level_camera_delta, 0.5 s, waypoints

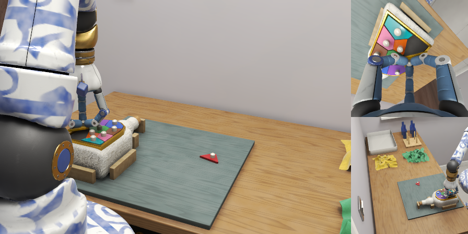R -196 352 820, -1 100 0, -96 -1 28, 8, tips 0 -12 132, 10 5 132, -11 6 132. Base. Camera 456, 2 36 93, 100 -5 0

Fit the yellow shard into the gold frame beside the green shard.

R500511500499501500492t500504498i496497497m505496496 B501499500
